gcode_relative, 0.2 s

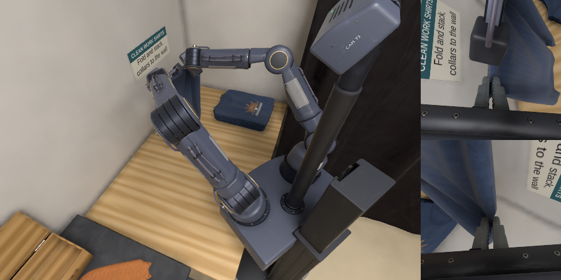R 683 9 422, 75 -26 -61, 66 20 73, 6. L 632 174 422, 75 -29 -59, -65 -20 -73, 5. Base. Camera -203 453 980, 58 -35 -74, -56 -83 -5

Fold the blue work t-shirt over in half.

T1 G91 G1 X12.5 Y-17.2 Z2.4 A0.5 B-1.0 C1.1 S0.7
T2 G91 G1 X7.7 Y-19.4 Z2.4 A0.9 B-1.2 C1.2 S0.0
